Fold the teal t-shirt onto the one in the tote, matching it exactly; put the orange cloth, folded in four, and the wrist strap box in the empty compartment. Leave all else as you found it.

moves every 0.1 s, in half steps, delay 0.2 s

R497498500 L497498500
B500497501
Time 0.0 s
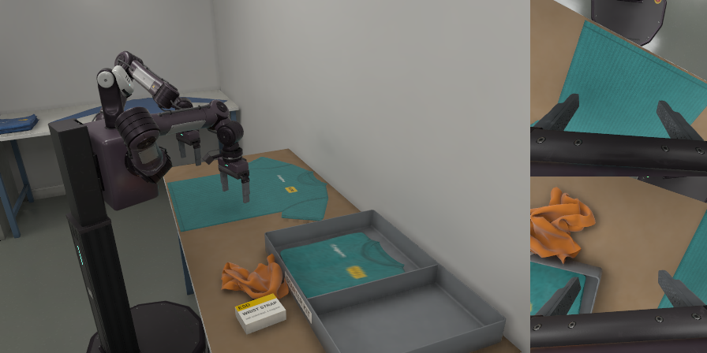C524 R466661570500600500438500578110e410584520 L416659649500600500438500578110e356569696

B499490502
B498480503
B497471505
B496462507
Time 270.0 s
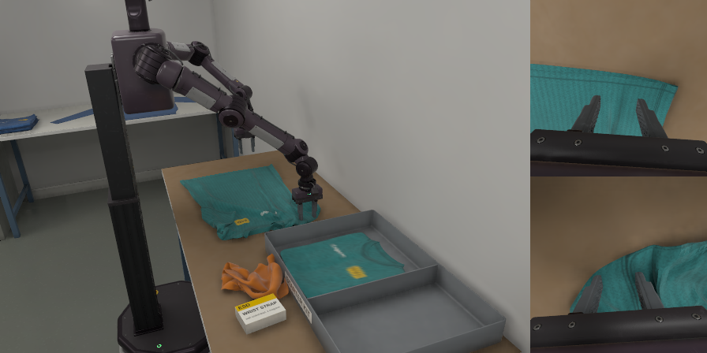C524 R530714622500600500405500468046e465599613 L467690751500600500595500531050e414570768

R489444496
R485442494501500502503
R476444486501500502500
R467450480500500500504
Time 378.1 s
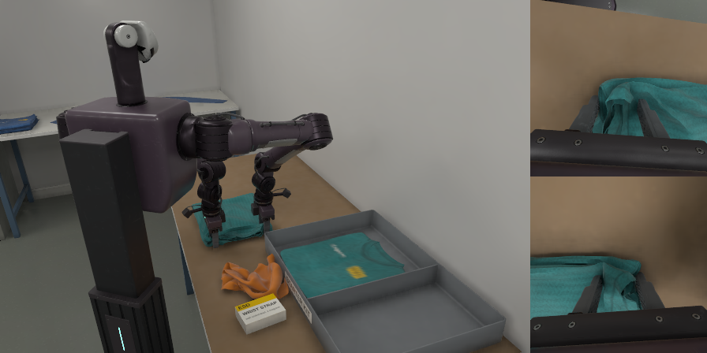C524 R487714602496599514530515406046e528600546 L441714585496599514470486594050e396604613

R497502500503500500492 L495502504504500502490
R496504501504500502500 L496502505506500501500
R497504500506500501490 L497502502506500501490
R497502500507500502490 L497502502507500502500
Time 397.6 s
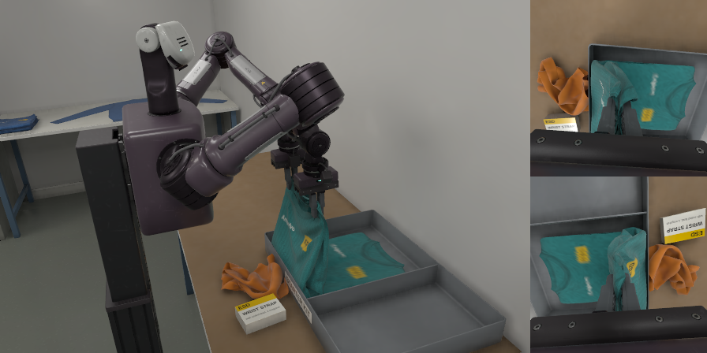C524 R528650511505600501405505470008e515548443 L513650558504600501595496530008e460547604

R532522508 L532522508e528530501
R531524507 L531524507
R531526507 L532526508
R531526507500502497500 L530526509500502497500
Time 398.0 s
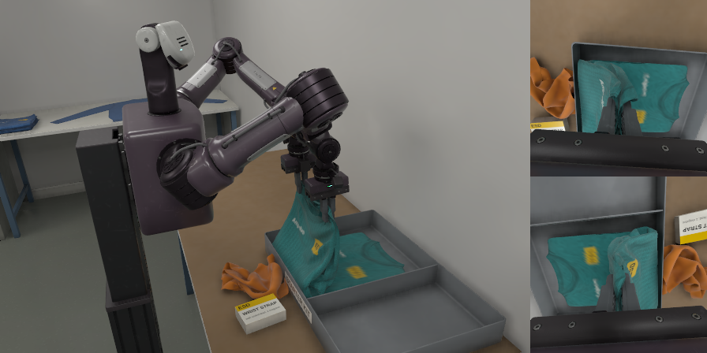C524 R536656513506600501405506471008e517552446 L521656560506600502595494529008e465552603

R531526507 L529524508e523528497
R529526508 L529526508e526538500
R529526508500500497500 L529528508
R529528508e516536511 L531528507500500497500
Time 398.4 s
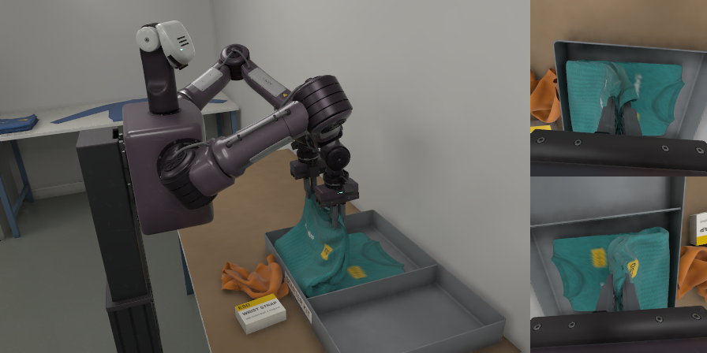C524 R543662515507600501404507471008e520556450 L528662562506600502596493529008e470557602

R528528506 L531528507502500496500
R526528505502502499500 L529528508e522532493
R528526506e513532513 L529526508500502497500e522538496
R528528506e514542512 L527528509e521534491
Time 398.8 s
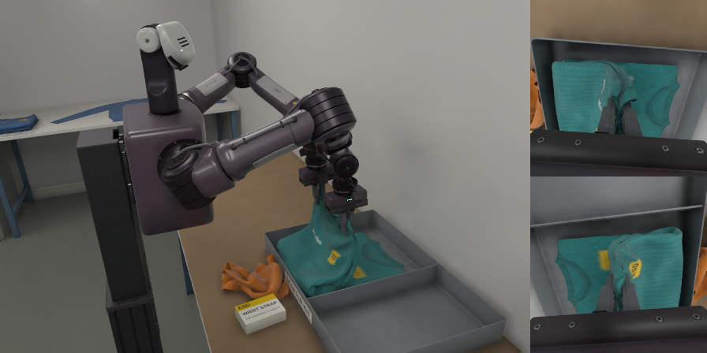C524 R550669517508600502405508471008e523562453 L536669564508600502595492529008e475563601

R528528506e512538516 L526528508e522528486
R527528509 L526528508
R526528508 L526528508500502500500
R526528508e507536522 L526530508e521536481
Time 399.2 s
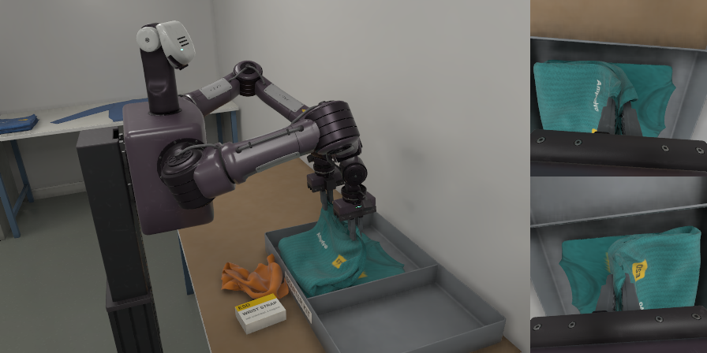C524 R557675519508600502404508472008e526569456 L542675566508600502595492528008e479570599

R526528508e508544519 L526530508e521544484
R525530506500502500500 L526530508500500500500e521542481
R525530506 L526530508
R525530506 L525530506500502500500
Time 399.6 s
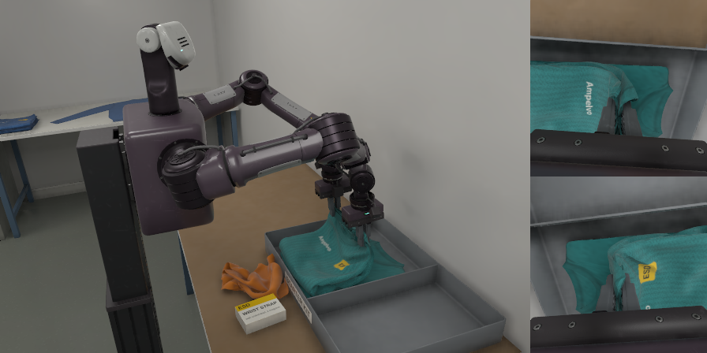C524 R563682521508600502404508472008e527576460 L549682568508600502596492528008e483577596

R525530506e501542527 L523530507
R525530506e500550526 L525530506
R525532506500502500500 L525530506e516546472
R522532506 L523530507501502502500e519550465
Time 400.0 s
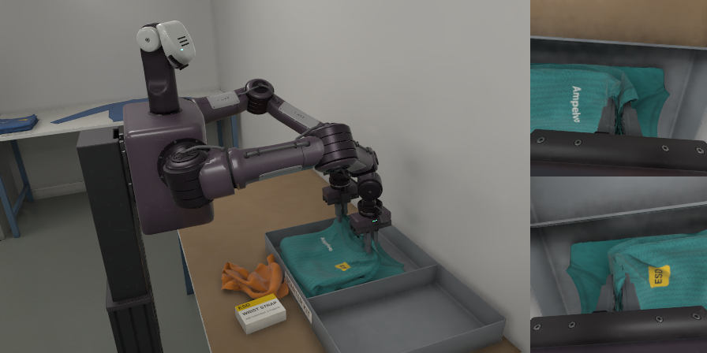C524 R569689523507600502404508472008e527583465 L555690569507600501596493528008e487583592

R523530507500500500500e489542539 L523532507
R522532506e489554539 L523534507500500500500
R521532504500502500500e485558542 L521532507500500500500e513554455
R520528502 L518526504
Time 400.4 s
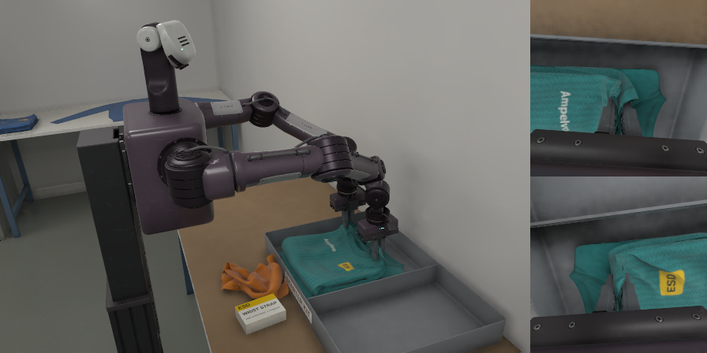C524 R575697524506600502404506472008e526591471 L561697571506600501596494527008e490592585

R515524503 L514524505
R510516503500500500500 L511516504
R504510499 L504512502
R502504499
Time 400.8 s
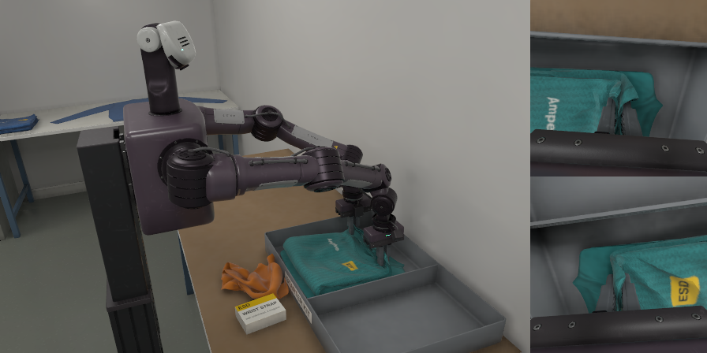C524 R579703526506600501404506473008e523601478 L566703572505600501596495527009e492601577

L497502500
hold
hold
hold
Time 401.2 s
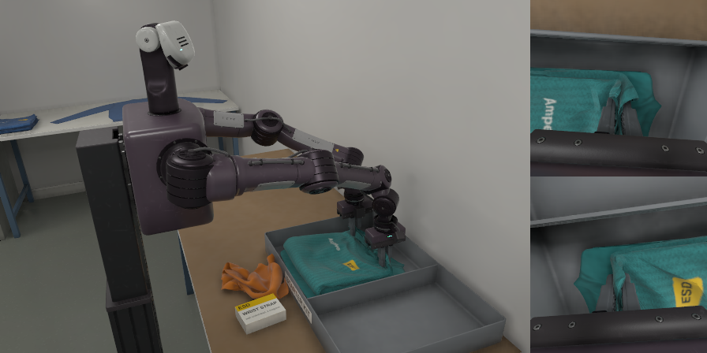C524 R580704526505600501404505472008e521604482 L567704572505600501596495527009e493604573

R496500495500500497512 L495498504502500499512
R498498497502500496522 L496494505502500496522
R504494499502500493500 L502494506502500493500
R510494503503500490526 L508494507504500492520
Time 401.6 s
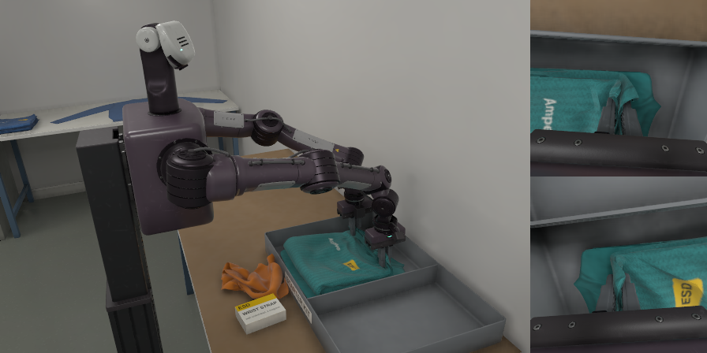C524 R580704526506600502404506472008e522604481 L567704572506600501596494528009e493604573

R511494504503500490500 L511492504503500490500
R514492505503500490500 L514492505503500490500
R518492504504500489500 L516492508504500489500
R521492504504500489500 L519494505503500488500
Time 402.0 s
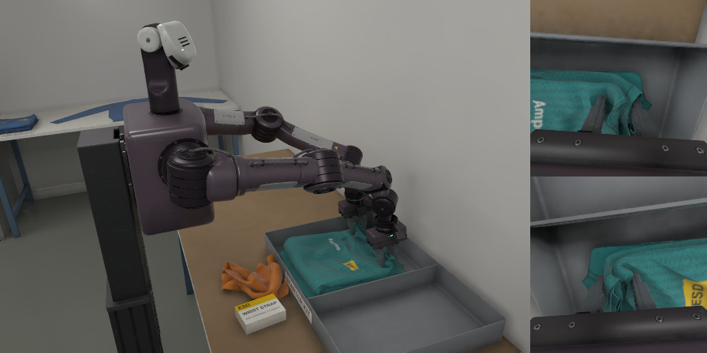C524 R583703527512599503405513472034e523602479 L570703574512599504595488527035e492602577

R522494506504502489500 L522496508503500488500
R522496508503500490500 L522498508503500490500
R522496506503500490500 L522496508503500490500
R521494507503500490500 L519494505503500490500
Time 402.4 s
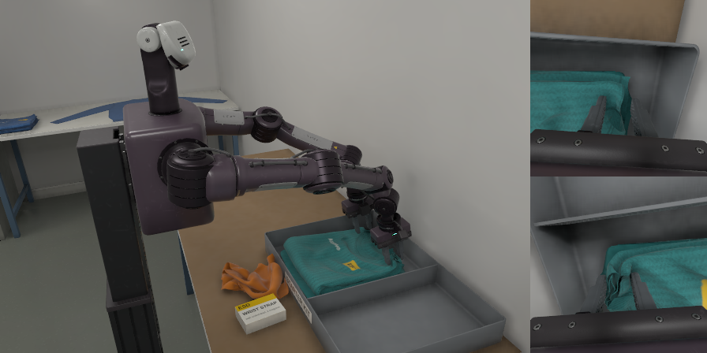C524 R589702529520598506406521473034e523602478 L576703576520598506594479527035e492602577

R516492505503500490500 L515492506504500492500
R512490503503500490500 L512488506502500493500
R509482498502500493500 L506482505502500493500
R503476498501500494500 L501476502502500493500
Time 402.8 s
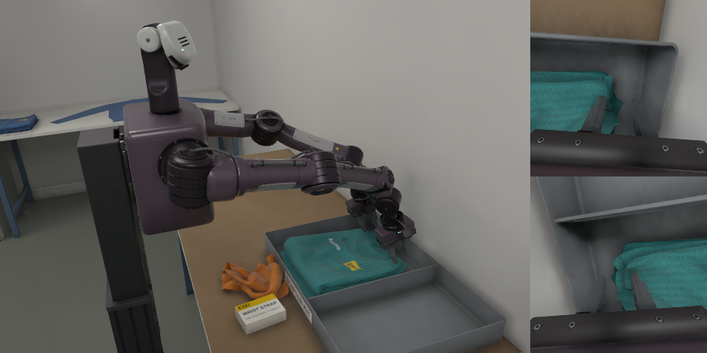C524 R594702530527596508408528474034e522604481 L581702577526596508593473526035e492604574

R496468498 L494468499
R489462496 L489460499
R481458492 L480456498
R477458490 L477458493
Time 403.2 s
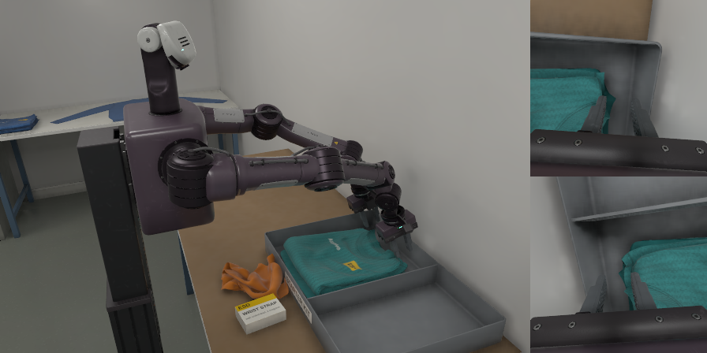C524 R596696531530595508409531474034e524600478 L582696578530595509591469526035e492600578

R484472492 L484472495
R492490496
L496500501
hold
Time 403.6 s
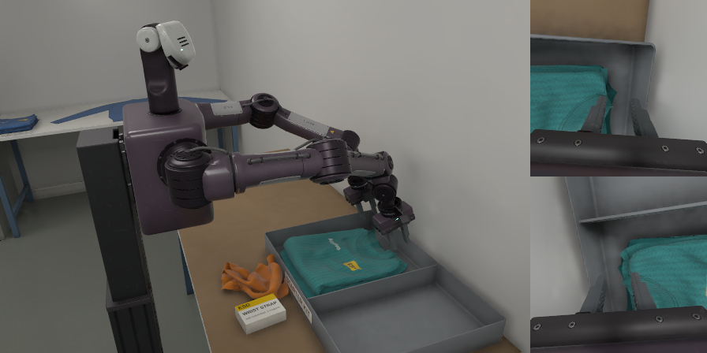C524 R593689529530595508409531474034e526593471 L579689577530595509591469526035e490593585

R496498498 L494498499
R488490494500500503500 L485490497498498501500
R481480492499498506503 L476480496498498504503
R473472488499498506500 L467472493498498507500
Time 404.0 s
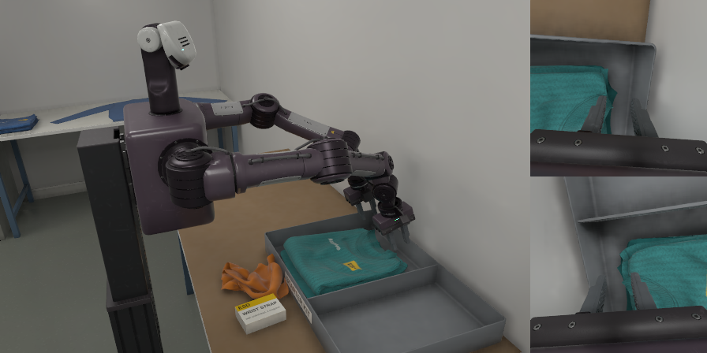C524 R593689530530595508409531474034e526593471 L579689577529595509592469526035e490593585

R465466484497498510505 L457466490497498510505
R458458479497496512500 L449458489496498511500
R452450477495496514500 L442452487494496512506
R449446477495498514500 L439448489495496514500
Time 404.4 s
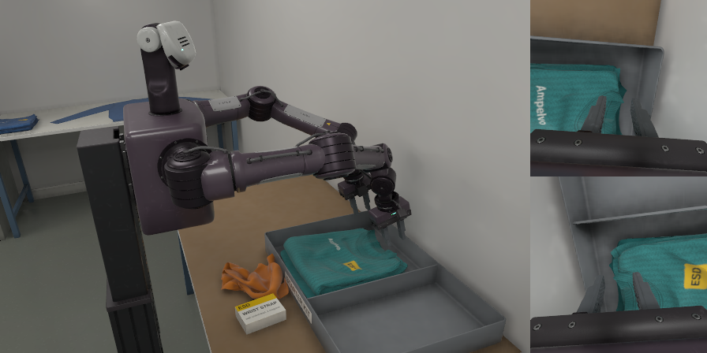C524 R587683527524597507407525472039e527589467 L571683575524597507593475528037e488588590

R449446477495498514500 L440446488495498514500
R449446477495500514500 L442444487495498514500
R449444477495500514500 L442444487495500514500
R450444475495500514500e495464484 L445444487495500514500e486464505
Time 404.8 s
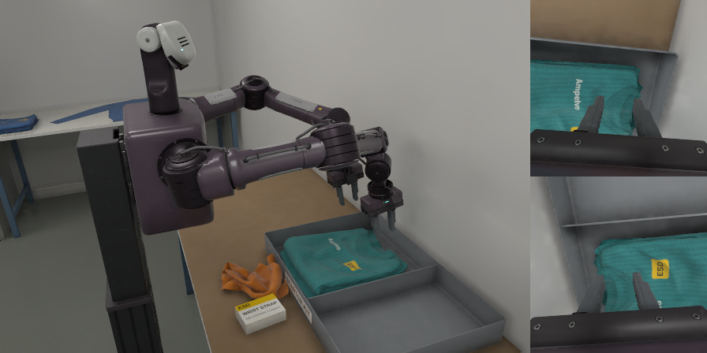C524 R576671522514599505406515469039e528581459 L559671573515599504594485531041e484581597

R449444477497500512500e490454487 L446444489495500514500e487452500
R454450477496500511500e490458490 L451450490497500512500e488450491
R461456482497500510500e490466497 L458456492497500510500e489458493
R472466487496500508500e490474500 L471466495498500507500e492470493
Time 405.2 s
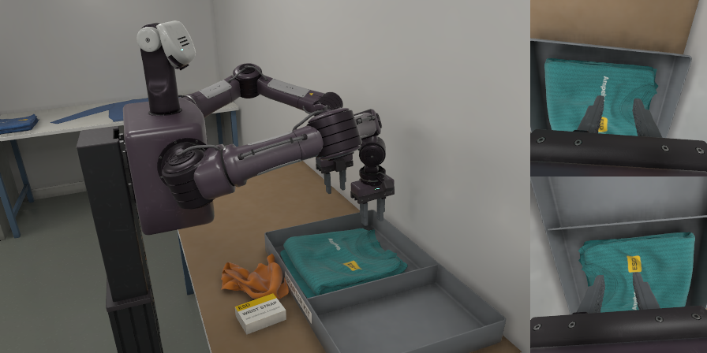C524 R565659517505600502405505469039e526571453 L547659570505600501595495531041e479572601

R479476489496500505500e492480503 L479478496499500506500e497480492
Re496490505 L488488497e503490490
R496496498
hold
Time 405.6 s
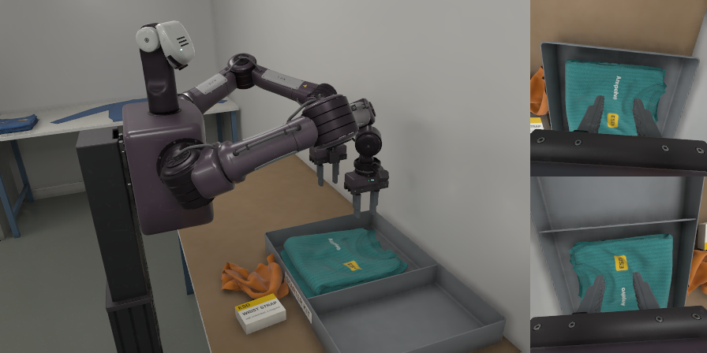C524 R560653515500600500405500469039e524565451 L542653569500600500595500531041e476564600

hold
hold
B493501500
B482502501
B470504501
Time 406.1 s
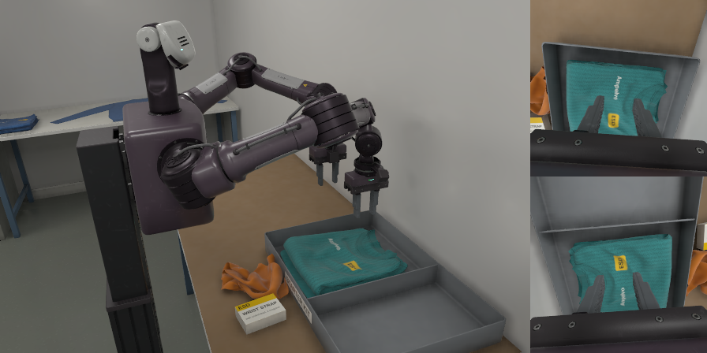C524 R560653515500600500405500469039e524564451 L542653569500600500595500531041e476563600

L488492497499500498500 B459506501
B449507502
B443507503
B439508502
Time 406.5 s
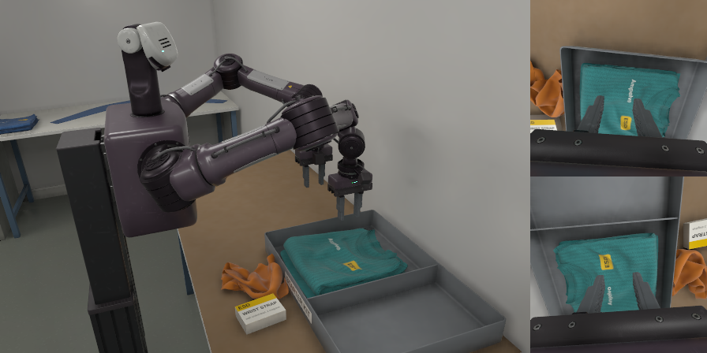C524 R545653512500600500405500468039e512564449 L527653567500600500595500532041e463563599

B438508502
B439508502
B444507502
B450506502
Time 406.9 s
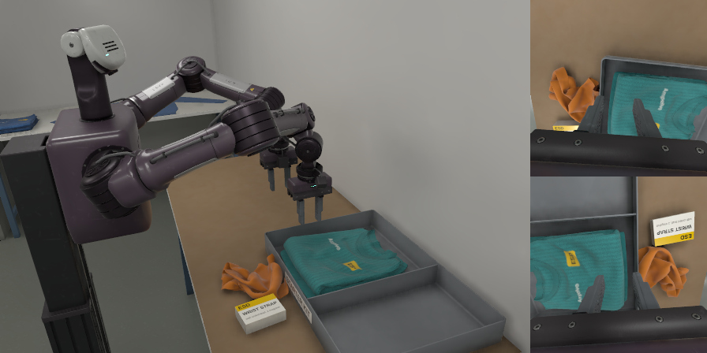C524 R518653508500600500405500468039e486564445 L499653563500600500595500532041e436563594

L500500500 B458505502
R502502499501500502500 B468504501
B480503501
hold
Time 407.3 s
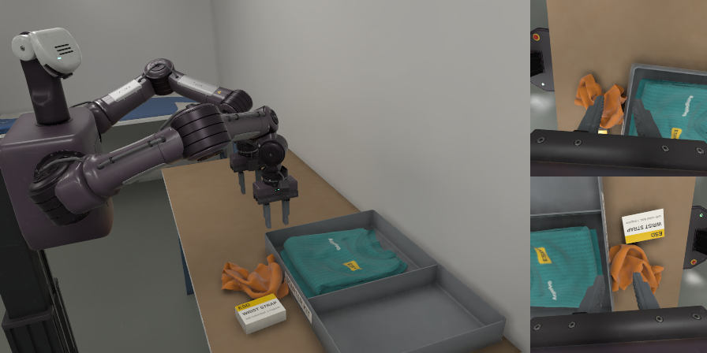C524 R497652505500600500406500467039e464564442 L477653560500600500594500533041e414563590

hold
hold
hold
hold
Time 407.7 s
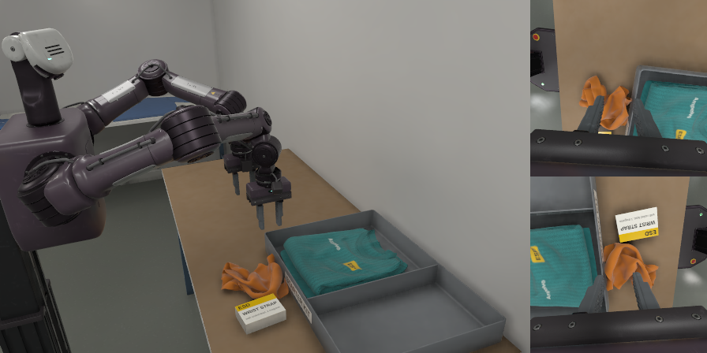C524 R494653505499600500406500467039e459564442 L475653560500600499594500533041e409564589

hold
hold
hold
hold
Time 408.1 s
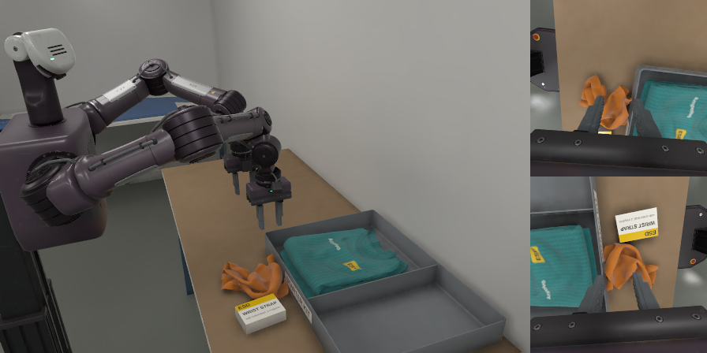C524 R494653505500600500406500467039e459564441 L474653559500600500594500533041e408563589

hold
hold
B503500500
B509499500
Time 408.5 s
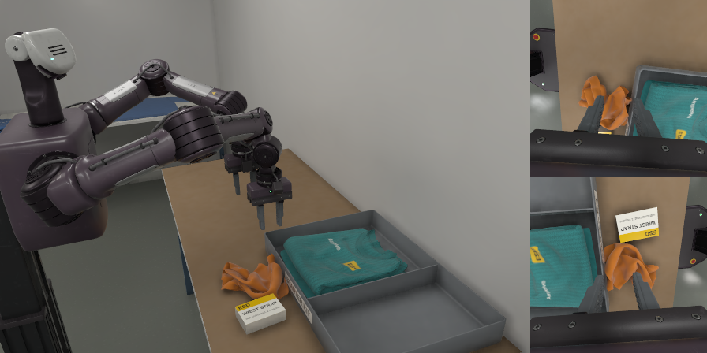C524 R494653505499600500406500467039e459564441 L475653559500600499594500533041e408563589

B515498500
B521497500
B527496500
B532495500
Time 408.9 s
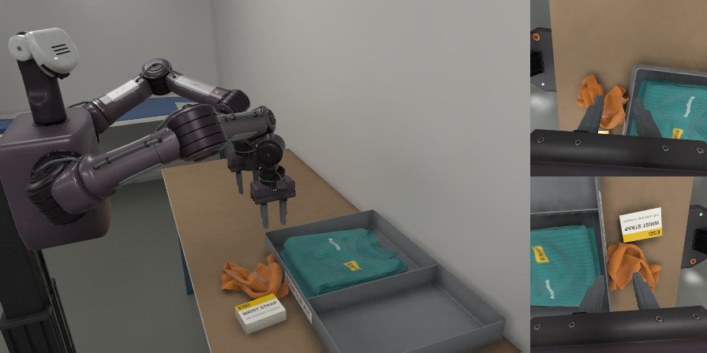C524 R498652506500600500406500467039e463564442 L479653560500600500594500533041e412563590

B536495500
B539495499
B541494499
B543494500
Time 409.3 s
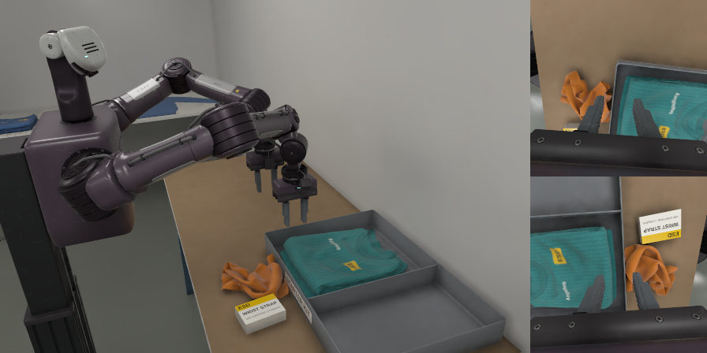C524 R513653508500600500406500467039e476564444 L494653563500600500594500533041e426563592

B544494500
B545494500
B544494500
B541494500
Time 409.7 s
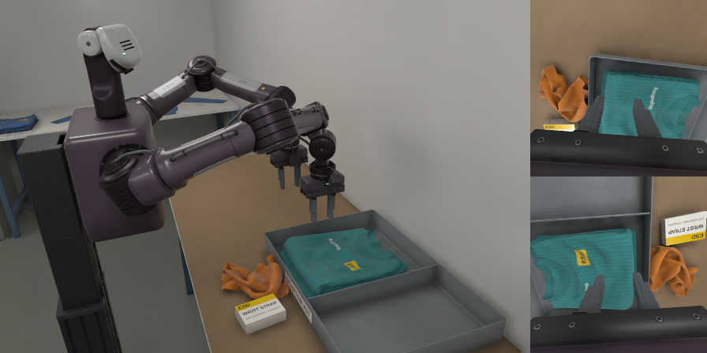C524 R532653512500600500406500467039e495564448 L513653566500600499594500533041e444563596

B538494499
B535495499
B531496500
B526496500
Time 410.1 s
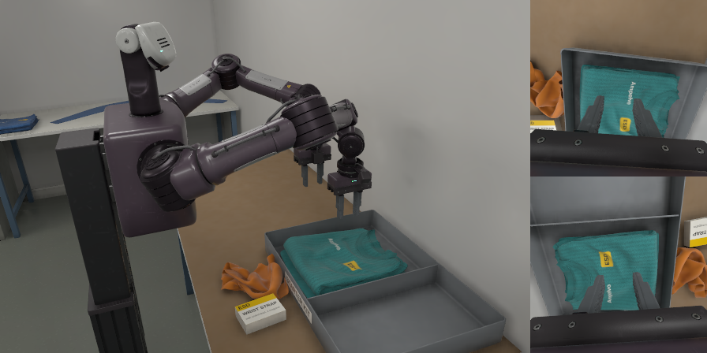C524 R550653515499600500406500467039e513564450 L531653569500600499594500533041e463563599

B521497500
B515498500
B509499500
hold
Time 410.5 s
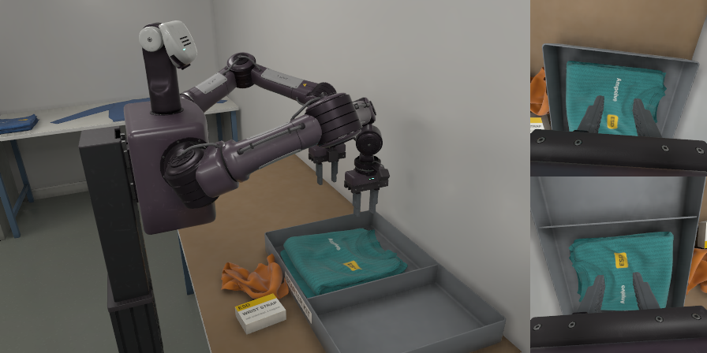C524 R561653517499600500406500467039e525564452 L542653571500600499594500533041e474563601

hold
hold
hold
hold
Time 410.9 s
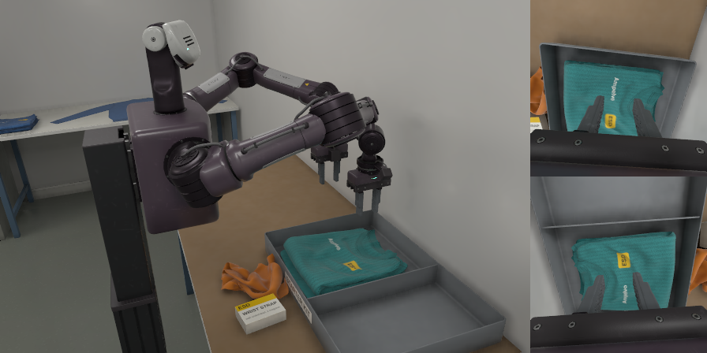C524 R562653517500600500406500467039e527564453 L543653572500600500594500533041e477563602

hold
hold
hold
hold
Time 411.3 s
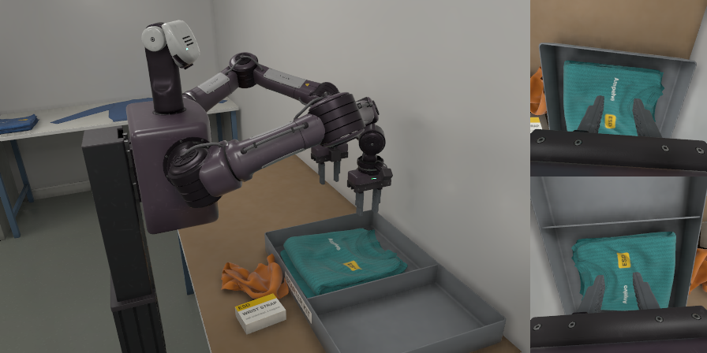C524 R563653517499600500406500467039e527564453 L543653572500600499594500533041e477563602

hold
R504508502500500497500 L504508499502500499500
R511518504502500496497 L511518501502500496496
R516528505502500496500 L520528502501500494500
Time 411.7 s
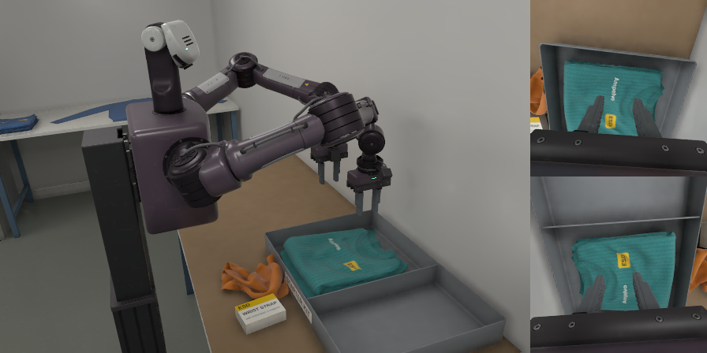C524 R562653517500600501406500467039e527564453 L543653572500600500594500533041e477563602

R522534508502500493500 L525534503502500493492
R527544512503502490500 L531544504504502492500
R531552514504502489492 L538550503504502489496
R534554514504500489500 L539554505503500488500
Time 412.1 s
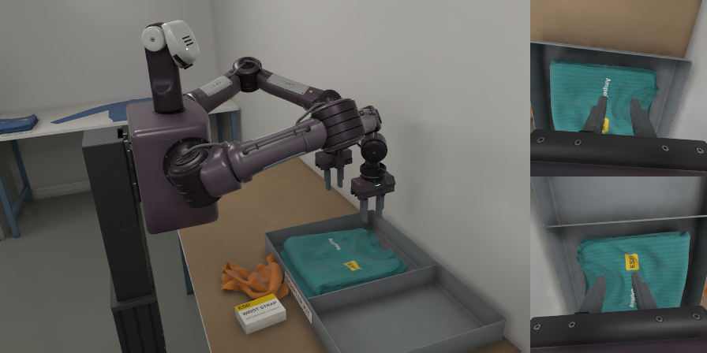C524 R567660519504600502406504467036e528568455 L549660572504600501594495533033e479567600

R535552516503500488496 L539554505503500488496
R534552514503500488500 L539552505504500489500
R534552514504500489496 L539552505504500489496
R534552514504502489500 L538554503504502489500
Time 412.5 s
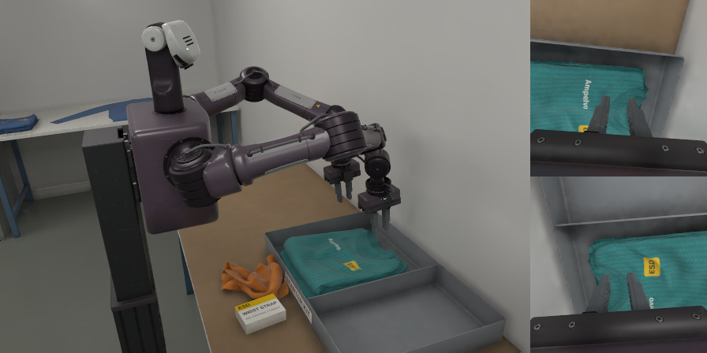C524 R575672523512599504406513468024e530575459 L558672574512599504594487532025e484574598

R532552515503502488500e500536533 L536552505504502489497e521538471
R530546512504500489500 L534544504504500489500e518534474
R523536510504500492496 L528536504503500490500e514534479
R516528505502500493500 L518528501502500493500e511528484
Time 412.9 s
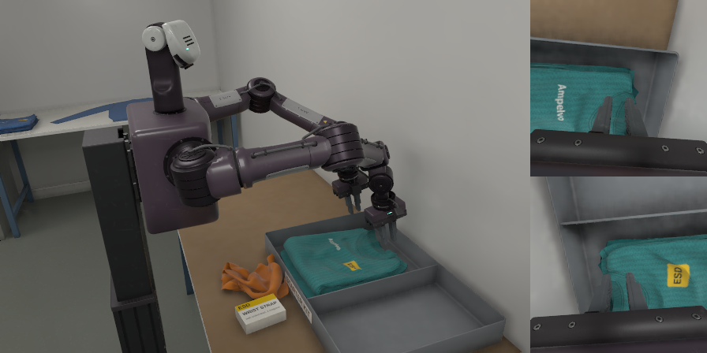C524 R583684526520598506407521469020e531583464 L567684575520598507593479530018e488582593

R511518507502500493500 L511518501502500493500e508520484
R504508502 L506508501e505514491
hold
hold
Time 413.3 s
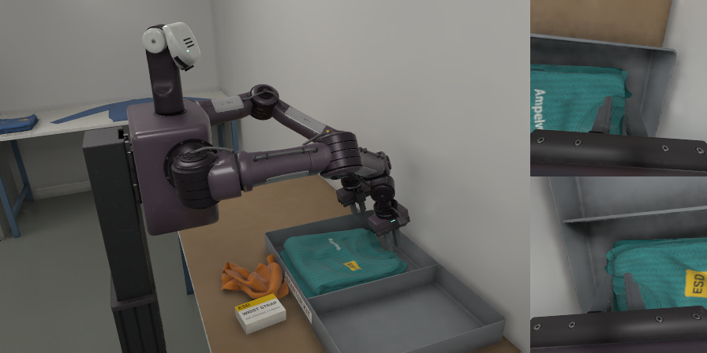C524 R587691528524597508408526470016e531588467 L572690575525597508592474530018e490587590

hold
R501502502 L500502500
R505506504499500498504 L507506502500500500503
R508510504500500497500 L510510503502500499500
